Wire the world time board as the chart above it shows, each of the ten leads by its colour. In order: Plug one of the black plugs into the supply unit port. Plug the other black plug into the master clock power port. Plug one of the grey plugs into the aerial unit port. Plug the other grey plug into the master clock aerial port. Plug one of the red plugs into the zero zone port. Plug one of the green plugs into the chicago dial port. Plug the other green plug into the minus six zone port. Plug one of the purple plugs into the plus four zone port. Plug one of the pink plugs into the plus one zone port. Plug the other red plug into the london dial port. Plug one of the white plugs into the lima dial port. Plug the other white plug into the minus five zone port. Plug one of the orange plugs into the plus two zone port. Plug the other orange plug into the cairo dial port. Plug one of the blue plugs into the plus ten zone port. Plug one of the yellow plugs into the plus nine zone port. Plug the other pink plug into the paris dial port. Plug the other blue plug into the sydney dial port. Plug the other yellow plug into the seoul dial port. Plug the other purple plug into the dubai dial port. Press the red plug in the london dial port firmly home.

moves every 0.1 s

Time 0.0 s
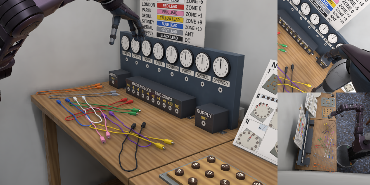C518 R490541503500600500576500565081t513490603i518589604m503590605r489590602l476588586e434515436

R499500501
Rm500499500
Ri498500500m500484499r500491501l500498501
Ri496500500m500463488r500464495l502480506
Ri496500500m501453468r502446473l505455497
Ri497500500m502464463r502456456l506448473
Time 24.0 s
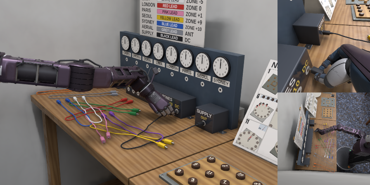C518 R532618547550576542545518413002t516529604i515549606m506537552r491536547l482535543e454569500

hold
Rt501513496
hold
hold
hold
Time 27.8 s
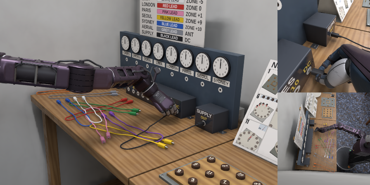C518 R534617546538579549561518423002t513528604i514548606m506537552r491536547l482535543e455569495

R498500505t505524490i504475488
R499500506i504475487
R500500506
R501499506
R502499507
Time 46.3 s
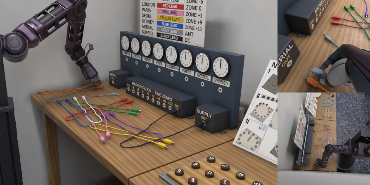C518 R454615643528580552550534420002t513529604i513550605m506538553r492536548l482535543e436519601

R518510510t502517493i503483493
R509504504
Rt502514495i502486495
Rt501508497i501491497
Rt501506498i500493498
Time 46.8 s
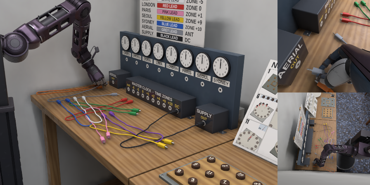C518 R459618646526580554551536422001t512530604i514550605m506538553r491536547l482535543e439523601

hold
Rt502507498i501493498
R500499500
R503499502499502501500i501493498
R505498505499504502500t501506499i501494498m500500501r500499501
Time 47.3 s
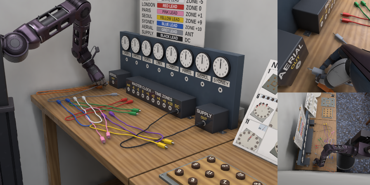C518 R459618647527580554551536422002t513529604i513550605m506538553r491536547l482535543e439523601

R507498506499505502500t500506499
R507498506499504502500l500500501
R506499505499503502500t500506498
R505499503m500500501r500500501
R505500503
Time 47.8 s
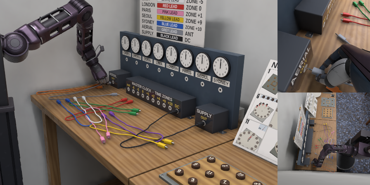C518 R463617649527582551544536418002t513529604i513550605m506538554r491535548l481535544e441526601

R505499503
hold
R501499501
Rt503506498i501493498
Rt503508498i501492498r500500499l501500500
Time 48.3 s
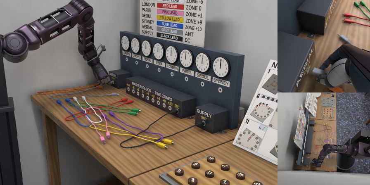C518 R464617650527582551544536418002t511529604i513550605m506538555r491535549l481535544e441527601

Rt503509497i502490497m499500499l501500499
R501500501t504515495i503484494
R502500502t504522490i504477489
R504499503t504523490i504477489m500500499r500501499
R505499504t505522490i504476488
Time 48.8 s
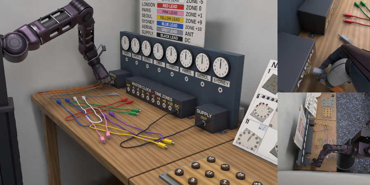C518 R465617651527582550544536418000t511531603i514550605m505538554r491536548l482535543e441527601

R504500504
Re498500502
hold
hold
hold
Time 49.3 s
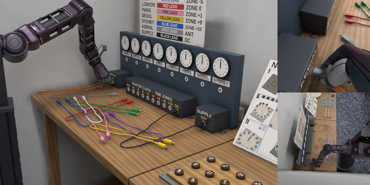C518 R466617651527582551544536418000t511531603i513550605m505538553r491536547l482535543e441527602

R503499504
R505499505
R506500506
R506500507
Rt509521491i505476489
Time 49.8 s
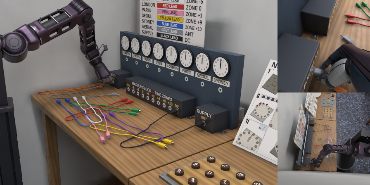C518 R467617652527582550544536418000t509532603i513551605m505538553r491536547l482535543e441528602

R503500504
hold
R503500504
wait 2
R500500501t505511497i502487496
R498499499500499500500t500499500i500499500
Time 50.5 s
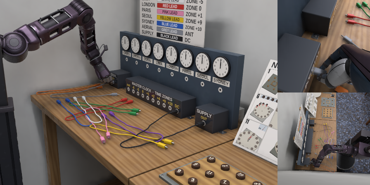C518 R467617652527582550544536418001t511531603i513551606m505538553r491536547l482535543e441528602

R499498499t500498500i500502500
R498496498t500496500i500504500
R494488495499501499500t501491500i500508499m500500502r500500501l500500501
R489478491499502498500t502490500i500508499m500499504r500500503l500499503
R482468487496505495500t502493501i500505500m500499503r500499504
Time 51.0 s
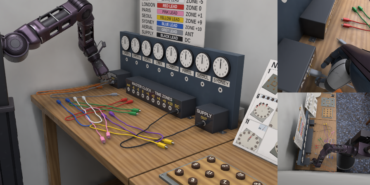C518 R464611650529582549544534417014t511521604i513560605m505537556r491536549l482534545e440524600

R477464482493509491500m500499506r500498506l500499504e477472503
R481471471491512489500m500500505l500499503e476475505
R490482460490513489500i500499500m500500505l501499503e481481502
R501496453489512489500m500500502r500500502e489491503
R508507452489512489500m500500501e495502507
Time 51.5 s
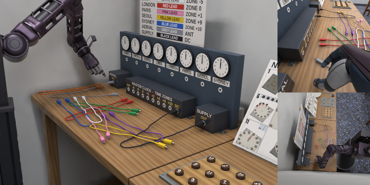C518 R459601634549581530532515407016t512519605i513560605m505536562r491534555l482533549e431512601

R510517459489512491500l500500501e499513513
R508523469490510493500
R504525483494506495500
R500524493m500500501
R499515498499501500500
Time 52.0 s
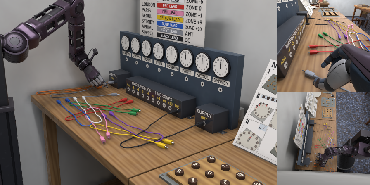C518 R463613620562578512520500402016t512519605i513560605m505536562r492534555l482533550e431521607

hold
hold
hold
hold
R509504498500503499500t501501500i500499500e498504504
R518509497501506499500t501507499i501493499m500500499r500500499e498510507
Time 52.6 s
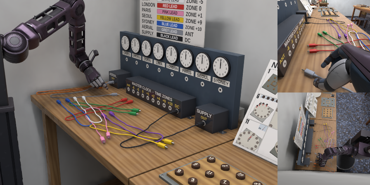C518 R465614620562578511518499402016t512520605i513560605m505536562r492534555l482533550e431523608

R519513498501507499500t500502500i499497500m500501500r500499500e502514506
R515515498500506500500t501509498i501492498m500500499r500500499l500500499e507518504
R508515498t499499500i499501500m500500501r500500501l501500500
R502513499500501500500t500498500
R499507499l500500501
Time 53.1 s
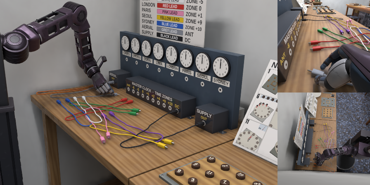C518 R471621619563578506510499400009t513524604i513555605m505536563r492534556l482533550e433530611

hold
R499500499
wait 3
R499499500
R499499501
hold
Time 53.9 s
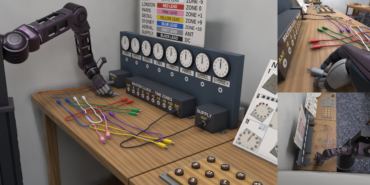C518 R471622619563578506510500400012t513522604i513556605m505536563r492534556l482533550e433531611

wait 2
Rt500504500i500496500
R500500499
Rt500504500
R501500500t500503500i501496500
Rt499503500i500496500
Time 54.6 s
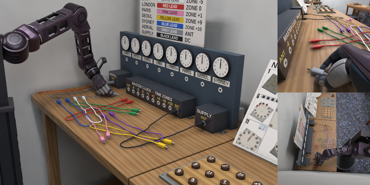C518 R472622619563578506510500400005t513526604i513552605m505536563r492534556l482533550e433531611

Rt499503500
Rt500503500i500499500
Rt500503499i501496499m500500499r500500499l501500499
Rt500508497i501491497m500500498r500500497l501500498
R501493498500499500500m500500497
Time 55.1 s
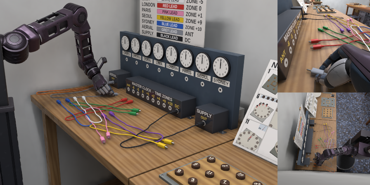C518 R472622619563578506510500400003t513528604i513550605m505536562r492534555l482533550e433531611

R504479498500498500500t500507498m500500497l501500498
R506467495501493499500m500500497r500500498l501500498e495470488
R506460490500486499500m500500497r500500498e489459484
R497469482500480499500i501493498r500500498l500500498e493462480
R482489474500479499500t501508498m500500497r500500498l500500498e499476482
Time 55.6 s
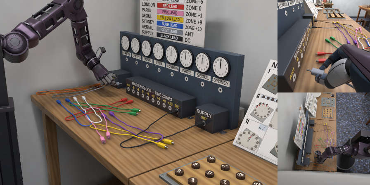C518 R474608616561577518528500404002t513528604i513549605m506537558r492534552l483533547e431516604

R484510479500479500500t501510497i501491497r500500498
R503523497500481500500t501511496i502489496m500500497r500500498l500500498
R519526511500485500500t501513496i502487495r500500498l500501498
R523520514500491500500t502514495i503485494m500500498
R517510510t502516494i503484493m500501498r500501498
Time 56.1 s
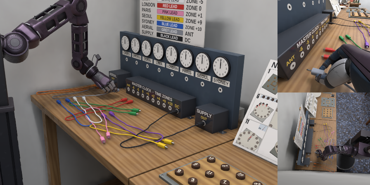C518 R474616614554577534554500416001t513529604i513549605m506537554r492534549l482533544e435521603

R508503505t502517494i503483493l500501499
Rt501514495i502486494
Rt501509497i501492497r500501499
Rt501507498i501494498l500501500
R500499500t501506498r499501500
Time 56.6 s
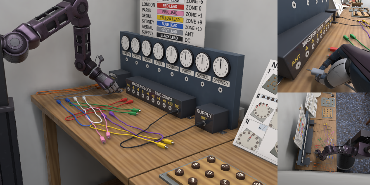C518 R478618616553577535555500416002t513529604i513550605m506538553r492535547l482535543e436522604

R503498502499501501500m500500501
R507498504498502502500i501494498
R509498505498503502500t500505499r500500501l500499501
R509498505499504502500m500500501
R507498505
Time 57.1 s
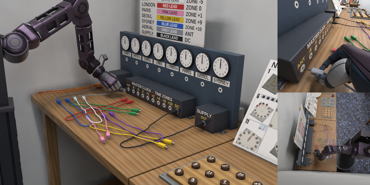C518 R481617618552579531552500414003t513528604i513549605m506538554r491535548l481534544e436522603

R505499504i500495499m500500501
R504499504
R504500503
R503499502
R501499501
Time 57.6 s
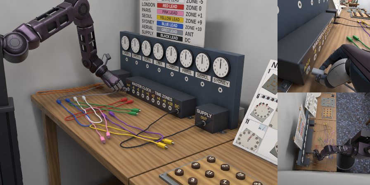C518 R484617620552580531551500414003t512528604i513550605m506538554r491535548l481534544e437523603

Rt502506498i501493498
Rt502508498i501492497
Rt503509497i502490496m500500499r500501499
R501500501t503515495i503485494
R502500503t504523490i504478489
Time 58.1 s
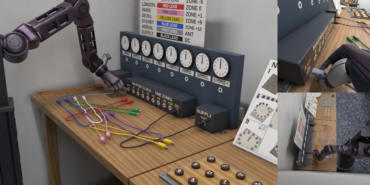C518 R484617620552580531551500414002t512528604i513549605m506538554r491536548l481534544e437523603

R504500504l501501499
R505500505i504477489
R504500504m500500499l500501499
Rt505522491
hold
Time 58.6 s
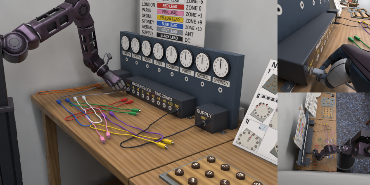C518 R485617621552580531551500414001t511530604i513549605m506538553r491536547l481535543e438524603

hold
R503500504
R505500506
R506500507
R507500507t507521490r500500499
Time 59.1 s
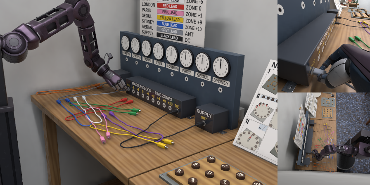C518 R486617622552580530550500414001t510530603i513550605m506538553r491536547l481535543e438524603

hold
R503500505500499500500
hold
hold
R501500501t506516494i503482492
